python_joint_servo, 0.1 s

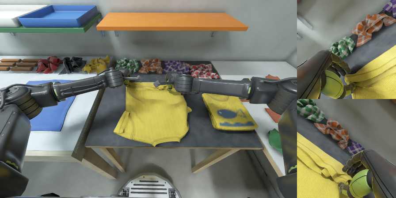R joints 87 35 -102 102 -152 61 -94, 597 -104 23, 30 2 -95, 95 7 30, 26, tips 15 26 124, 21 67 125, 4 68 125, -12 68 122, -27 70 109. L joints 78 36 -89 97 26 -65 77, 622 135 24, 31 1 -95, -95 -1 -31, 26, tips 15 -27 125, 21 -67 125, 4 -67 126, -12 -68 121, -28 -70 109. Torso joints 326. Base. Camera 101 1 472, 66 1 -75, 2 -100 0
right.servo_j([1.517, 0.615, -1.777, 1.779, -2.653, 1.068, -1.649])
right.gripper.move(0.026)
right.move_thumb(0.015, 0.026, 0.124)
right.move_index(0.021, 0.067, 0.125)
right.move_middle(0.004, 0.068, 0.125)
right.move_ring(-0.012, 0.068, 0.122)
right.move_little(-0.027, 0.070, 0.109)
left.servo_j([1.358, 0.634, -1.553, 1.692, 0.454, -1.129, 1.342])
left.gripper.move(0.026)
left.move_thumb(0.015, -0.027, 0.125)
left.move_index(0.021, -0.067, 0.125)
left.move_middle(0.004, -0.067, 0.126)
left.move_ring(-0.012, -0.068, 0.121)
left.move_little(-0.028, -0.070, 0.109)
torso.move(0.326)
base.move(0.000, 0.000, 0.000)

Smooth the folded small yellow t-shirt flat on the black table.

right.servo_j([1.516, 0.614, -1.777, 1.777, -2.653, 1.066, -1.649])
right.gripper.move(0.025)
right.move_thumb(0.015, 0.028, 0.124)
right.move_index(0.021, 0.065, 0.125)
right.move_middle(0.004, 0.065, 0.125)
right.move_ring(-0.012, 0.065, 0.122)
right.move_little(-0.027, 0.067, 0.109)
left.servo_j([1.357, 0.634, -1.553, 1.691, 0.454, -1.127, 1.342])
left.gripper.move(0.024)
left.move_thumb(0.015, -0.029, 0.125)
left.move_index(0.021, -0.064, 0.125)
left.move_middle(0.004, -0.064, 0.126)
left.move_ring(-0.012, -0.065, 0.121)
left.move_little(-0.028, -0.067, 0.109)
